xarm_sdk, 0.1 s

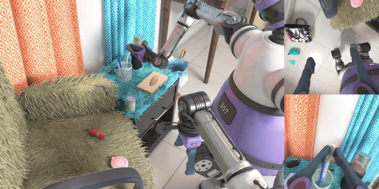R 410 -682 240, 65 -76 5, -76 -65 0, 10. L 376 177 329, 0 0 -100, 0 -100 0, 100. Camera 649 748 1054, -17 -77 -62, -98 19 4
right.set_servo_cartesian([409.6, -681.8, 239.8, 0.6, -87.3, 129.9])
right.set_gripper_position(89)
left.set_servo_cartesian([375.6, 177.3, 329.3, 180.0, 0.0, 0.0])
left.set_gripper_position(850)

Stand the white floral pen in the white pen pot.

right.set_servo_cartesian([410.2, -682.4, 208.9, 1.4, -87.4, 129.0])
right.set_gripper_position(0)
left.set_servo_cartesian([375.7, 177.3, 329.2, 180.0, 0.0, 0.0])
